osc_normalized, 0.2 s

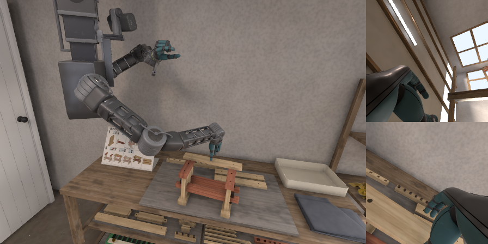R 648 -235 284, -2 0 -100, 61 79 -1, 67, tips 15 6 124, 24 88 126, 6 88 125, -10 40 66. L 391 -264 851, 69 -72 0, 64 61 -47, 22, tips 16 -21 124, 15 -72 125, 7 -43 74, -10 -40 66. Base. Camera 149 -1100 842, 31 89 -34, 95 -32 4

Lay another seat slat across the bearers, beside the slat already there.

[0.001, -0.003, 0.032, 0.000, 0.000, 0.000, -0.40, 0.000, 0.000, 0.000, 0.000, 0.000, 0.000, 0.000, 0.000, 0.000, 0.000, 0.000, 0.000, 0.000, 0.000, 0.000, 0.000, 0.000, 0.000, 0.55, 0.000, 0.000, 0.000, 0.000, 0.000, 0.000, 0.000, 0.000, 0.000, 0.000, 0.000, 0.000, 0.000, 0.000, 0.000]
